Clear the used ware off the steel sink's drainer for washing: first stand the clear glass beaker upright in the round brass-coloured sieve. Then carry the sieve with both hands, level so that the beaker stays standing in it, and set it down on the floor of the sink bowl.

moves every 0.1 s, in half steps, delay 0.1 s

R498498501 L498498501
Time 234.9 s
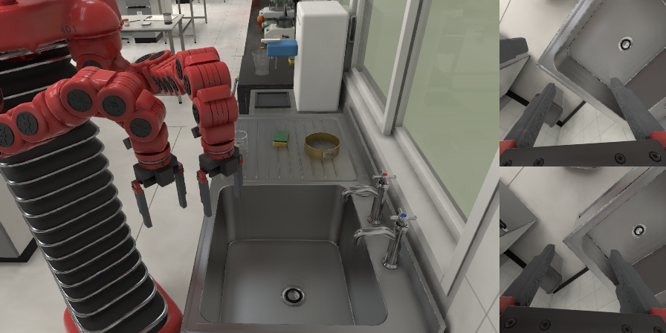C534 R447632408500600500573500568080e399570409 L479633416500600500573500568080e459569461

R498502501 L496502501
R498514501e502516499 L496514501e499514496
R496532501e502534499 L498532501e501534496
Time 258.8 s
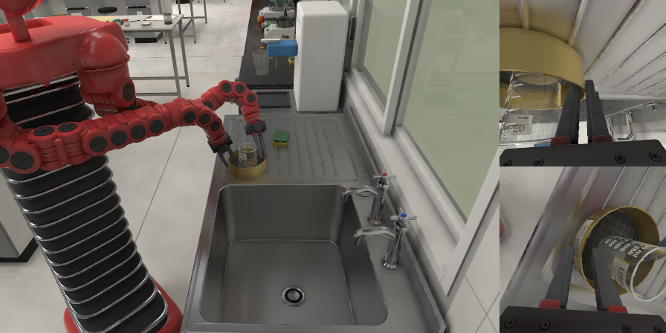C534 R474696553523593528588468535023e418622505 L507697563524575438593499536007e448647582

R496496499500500500476
hold
hold
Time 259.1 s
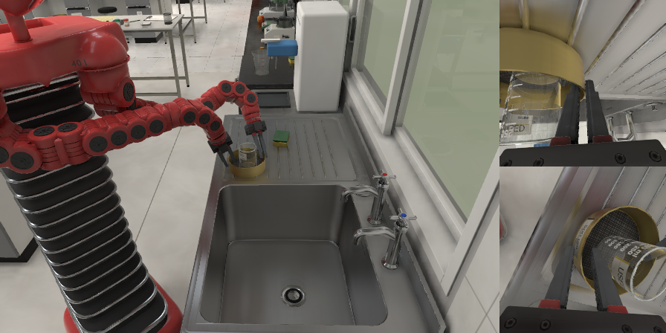C534 R474696553523593528588468535015e418622505 L507697563524575438593499536007e448647582

R498496500500500498500
hold
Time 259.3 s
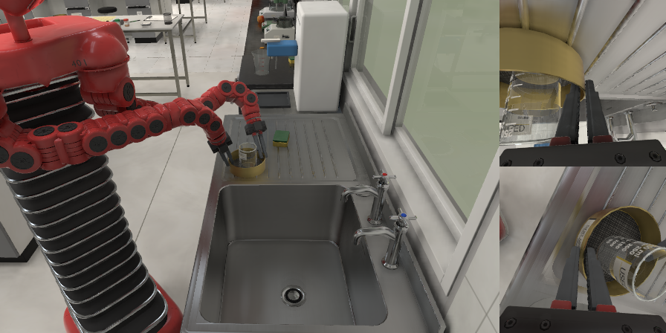C534 R473696553522593528588469535009e418622505 L507697563524575438593499536007e448647582

hold
hold
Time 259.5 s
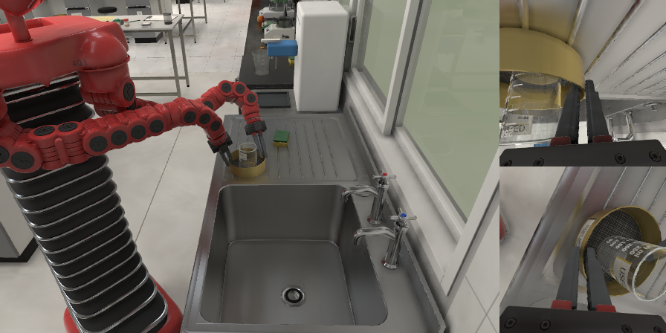C534 R473696553522593528588469535009e418622505 L507697563524575438593499536007e448647582

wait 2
R500496502
hold
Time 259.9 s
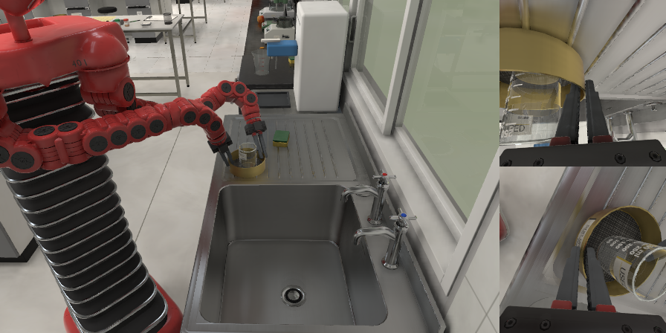C534 R473696553522594528588469535009e418622505 L507697563524575438593499536007e448647582

hold
hold
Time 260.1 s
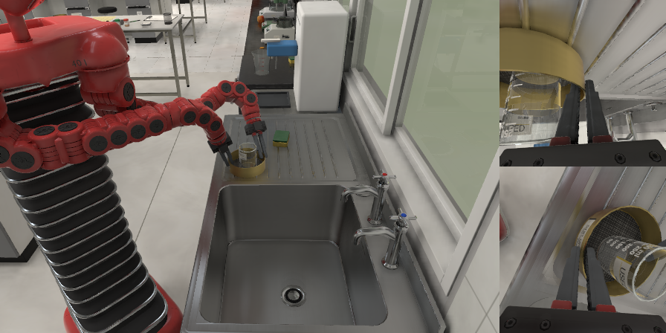C534 R473696553522594528588469535009e418622506 L507697563524575438593499536007e448647582

R500482502 L494486499e496484509
R500466498 L496470493e494464515
R503454482501504496500 L499456473500506502500e497440512
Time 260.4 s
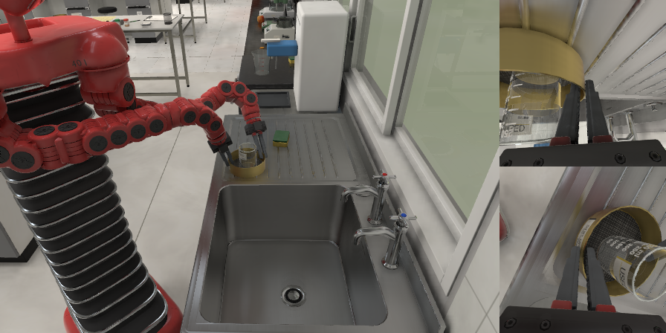C534 R473695553522594528588469535009e418621505 L507696563524575438593499536007e447645582

R504452460501508496500 L502454445500510500500e500426506
R505466433500514498500 L502470412500516502500e511432488
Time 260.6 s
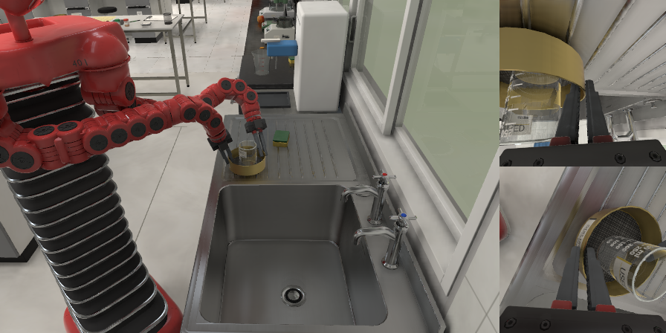C534 R474691551522594527589469534009e418618502 L508693560523575438594499534007e447638582

R506482413501518502500 L505486386500520502500e527454468
R507494401500522506500 L506496371497522503500e536480447
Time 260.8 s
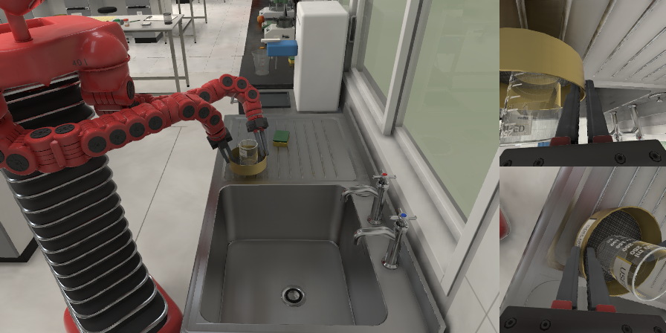C534 R474689545523594525590470530009e419617496 L509690552521575437595499530007e448633580

R510498395500522508500 L510498366498524501500
R510498395499522512500 L508498364498524501500
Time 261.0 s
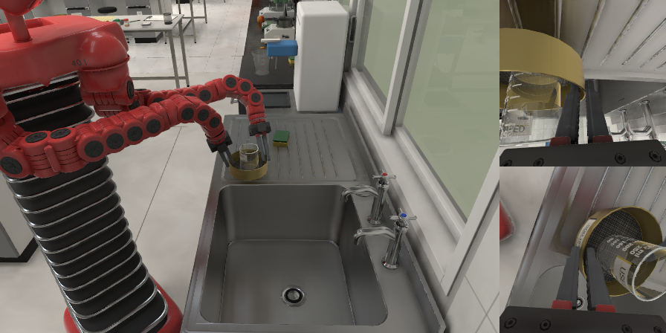C534 R475689536522595523593473524008e420616489 L510690541516575436597499523007e451632575

R512496396499524512500 L508498364498524501500e550522418
R512496396498524514500e521508441 L508496364498524500500e551534408
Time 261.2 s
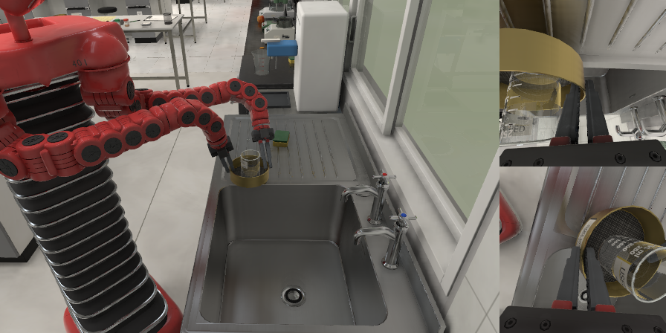C534 R476689524518596520596479516007e421616484 L511690526510575434599500514007e455633568

R513498394498524514500e524508440 L508498364498524500500
R513500394501522513500e520506439 L506500363500524500500
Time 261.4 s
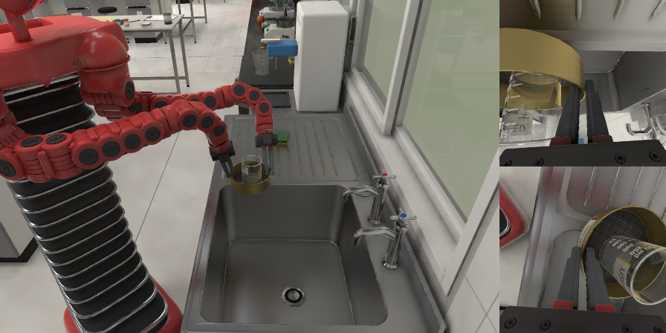C534 R477689517515597519598483510007e423617479 L512690517506575434600500509007e459636560

R513498394501522511500e520500437 L506500363500522500500
R515498394500522508500e517498440 L506498365500524500500e557502414
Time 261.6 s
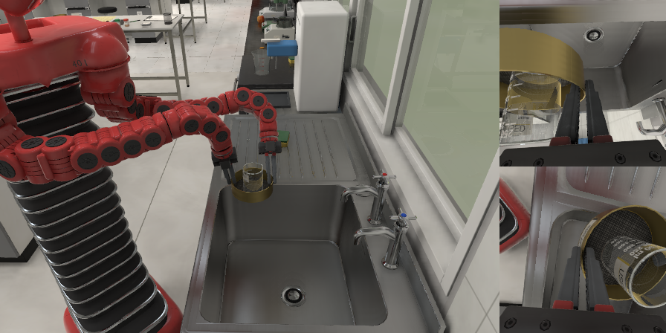C534 R478689505510598518599489502006e425617473 L514691502500575434600500500007e464635552

R514498396499524506500 L504498365500524500500e560508412
R515500392499524504500 L506500363500524500500e559510408
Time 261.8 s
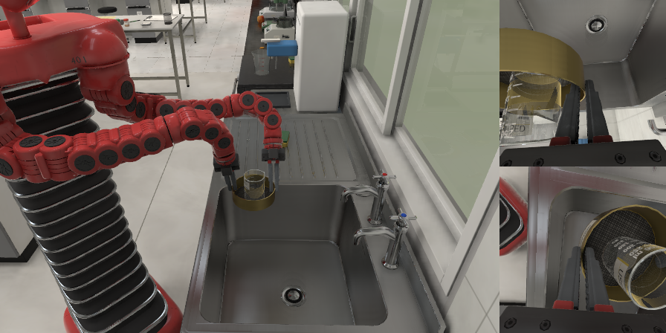C534 R479689499509598518600491496006e426617468 L514691494496574433600500494007e469636545

R515494392500522502500 L504498363500522500500e561496408
R515496392500522498500 L504496363500522500500
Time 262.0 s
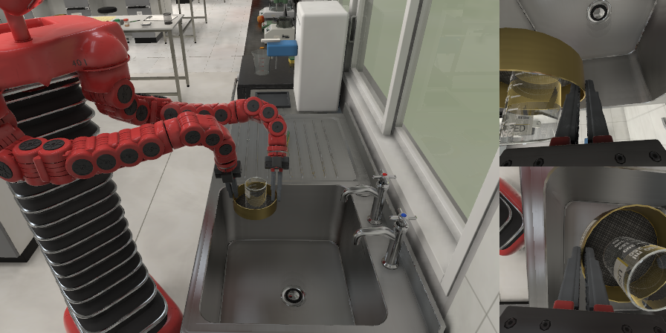C534 R481690487508598517599494487006e427618462 L516691479490574434599500485007e474636537

R515500394499522498500 L503500367500522500500
R515514403499520496500 L503514377500520498500
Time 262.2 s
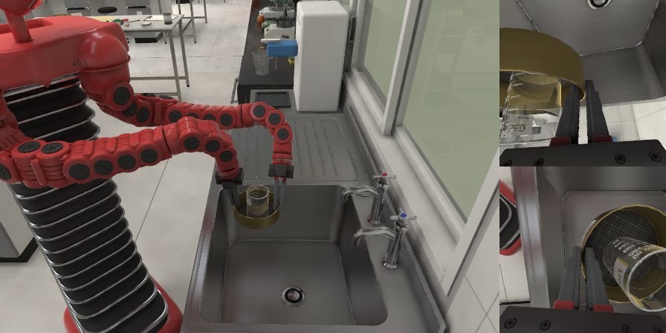C534 R482690478509598516598494480006e426619456 L516692467485574435598501478007e479635528

R513534417499518498500 L502534395500518498500
R508558444 L499558432
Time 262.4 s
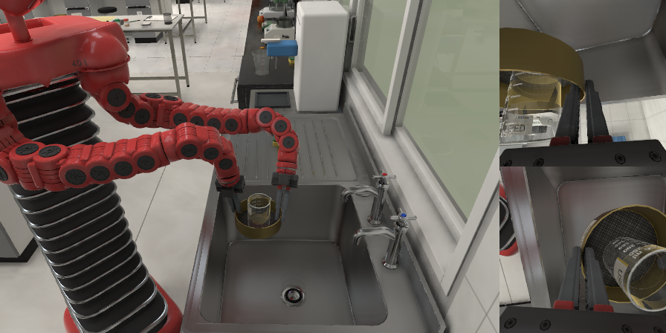C534 R483692470510598516597494475006e427621451 L517694457481574435596501473007e484635520

R503576472499506498500 L497576464
R500584492 L495584488
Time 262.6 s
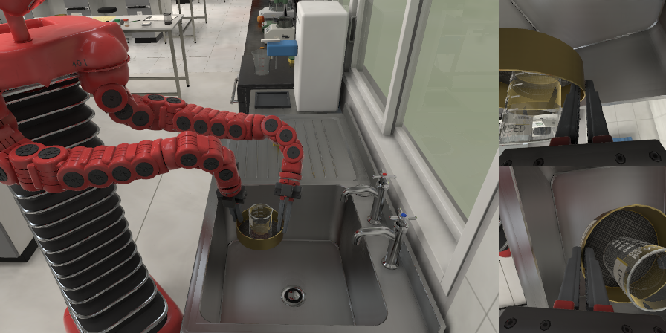C534 R484697467510598516596494472006e427623450 L517699454480574436596500471007e485638515

R498580500 L494582499
R498566500 L494566499
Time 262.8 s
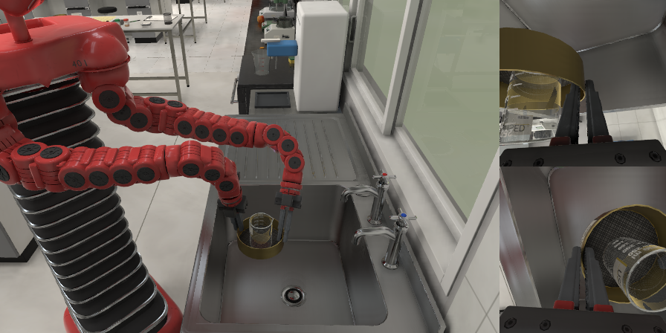C534 R484707467510598516596494472006e428627451 L517709453480574435595500470007e486643513

R499548498 L494550499
R499526498 L494526499
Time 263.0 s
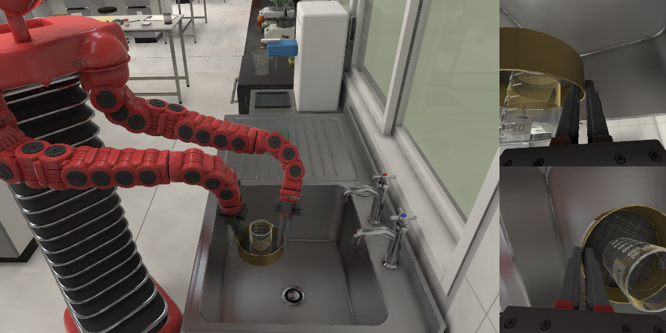C534 R484712466511598516596494472006e428630453 L517713453480574435596500471007e486645512

L494510500
hold
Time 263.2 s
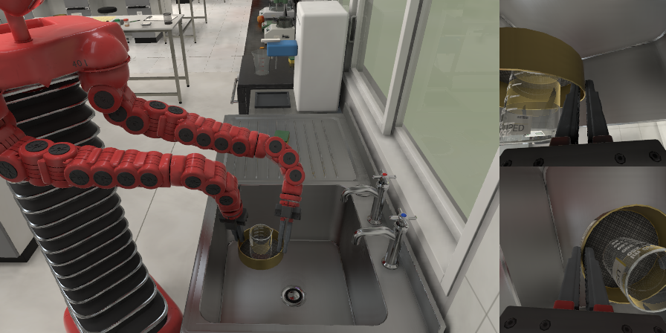C534 R484714466511598516596494472006e428632453 L517716453480574436596500471007e486646511

hold
hold
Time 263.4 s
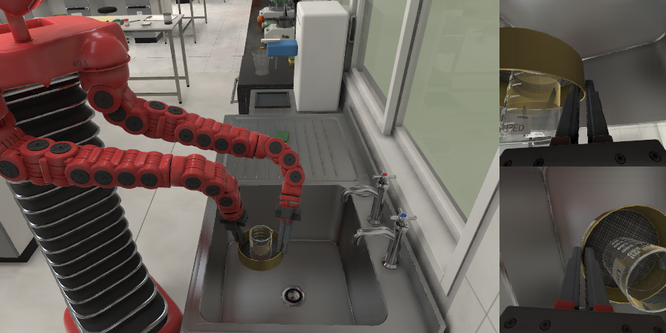C534 R484714466511598516596494472006e428631454 L517716453480574436596500471007e486646511

hold
R498500500 L494502500
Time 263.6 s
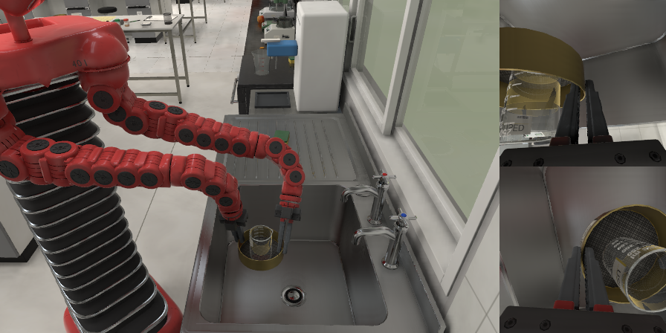C534 R484714466511598516596494472006e428631454 L517716453480574436596500471007e486646511

R498510501e499516504 L494512500e504510493
R498522501e500530502 L494526500e503524495
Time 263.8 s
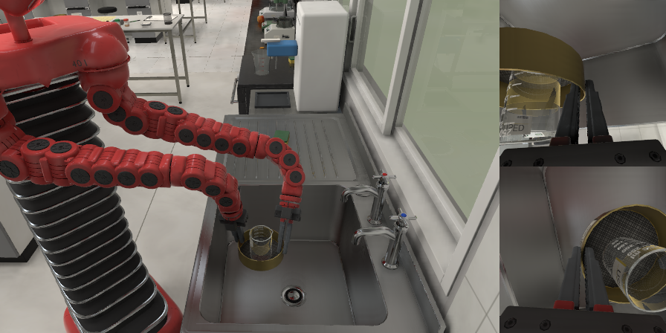C534 R484716466511598516596494472006e428632454 L517717453480574436596500471007e486646510

R498536500e500544500 L494538500e503538495
R498546500e500550506 L494550499e502544490
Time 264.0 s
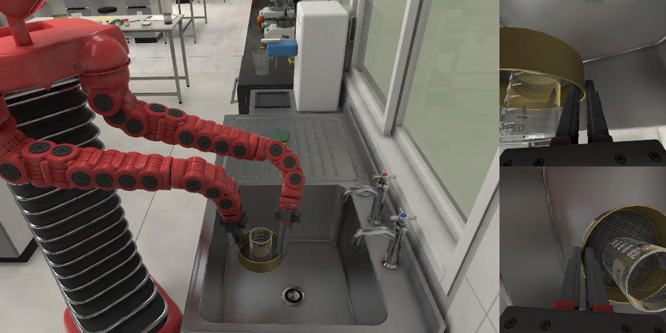C534 R484720466511598516596494472006e428636454 L517722453480574436596500471007e486650510

R498552500e500554508 L494554499e503548486
R498552500e500554508 L494554500e503550488
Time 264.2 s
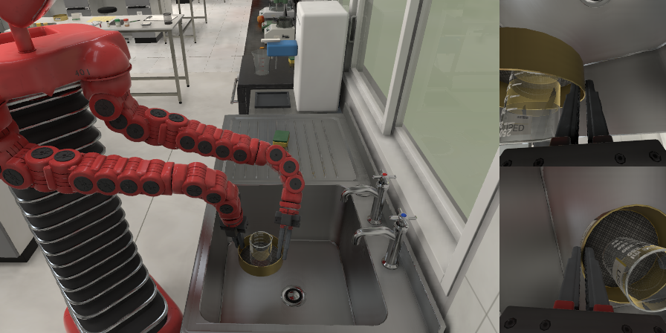C534 R484724466511598516596494472006e428641454 L517726453480574436596500470007e486654510

R500548500e501552504 L496548501e502548492
R500548500e499554504 L496550501e501550494
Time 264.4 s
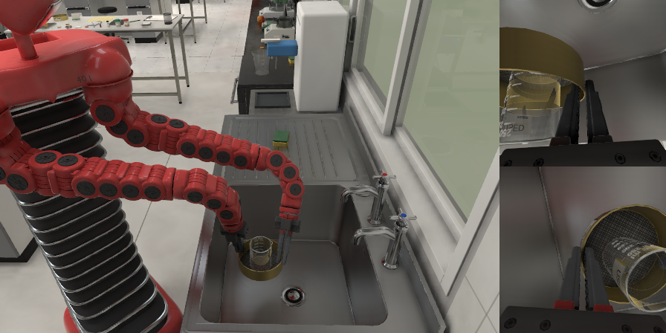C534 R484730466511598516596494472006e428645455 L517732453480574436596500470007e486659509

R500546500e500554502 L496548501e501550494
R498548500e500556502 L494548500e500552494
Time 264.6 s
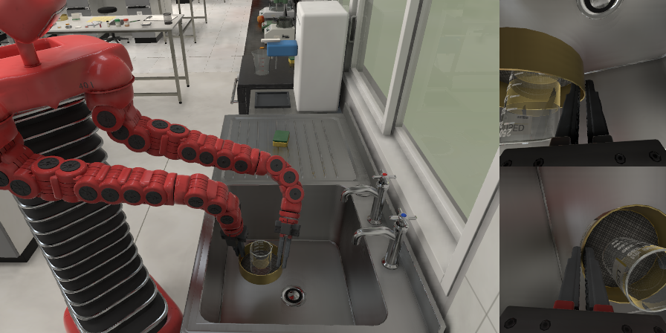C534 R484734466511598516596494472006e428650455 L517736453480574436596500471007e487664509

R500544500e500550502 L496544499e499548496
R498542500e500550498 L494546499e501550496
